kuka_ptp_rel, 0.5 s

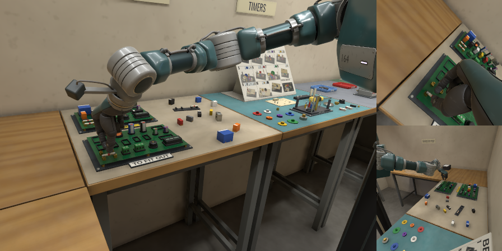R joints 71 -1 -83 61 34 -94 101, 644 78 900, -1 1 -100, 76 -64 -1, 0, tips 16 37 123, 16 57 124, 6 44 74, -10 40 65, -21 39 59. Torso joints 731. Base. Camera 398 572 1178, 9 -92 -38, -99 -12 5

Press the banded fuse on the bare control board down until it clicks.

PTP_REL {A1 0.49, A2 -3.77, A3 -1.18, A4 -6.92, A5 1.91, A6 -2.16, A7 6.53}
GRIP(3.9)
